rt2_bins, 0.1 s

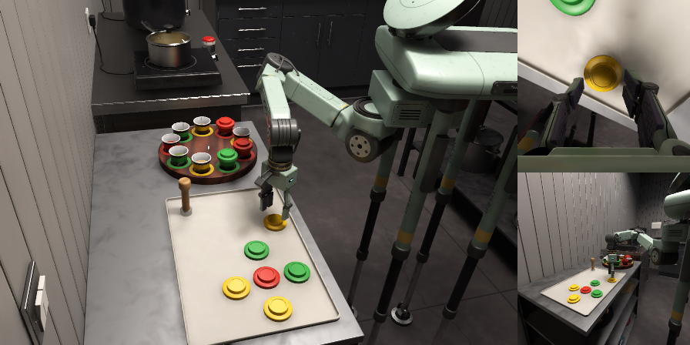R 502 148 860, 0 -1 -100, 71 -71 0, 57. Base. Camera 626 1120 1657, -6 -82 -57, -100 4 5

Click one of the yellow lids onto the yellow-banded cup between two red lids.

0 128 128 127 128 128 128 134 128 128 128
